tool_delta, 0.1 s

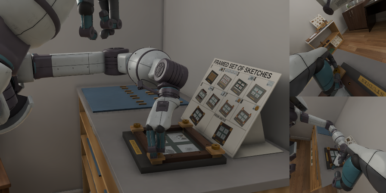R -95 44 681, 0 100 0, 38 0 93, 16, tips 24 32 133, 26 84 135, 8 55 93. L 38 385 846, 0 100 -2, 21 2 98, 8, tips 24 -38 132, 26 -77 136, 9 -56 79. Base. Camera 427, 0 24 97, 100 0 0

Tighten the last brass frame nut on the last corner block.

R500500500500500500501t500500500m500500500 L501498500500502548492t501494498i501508497m500500500 B500500500
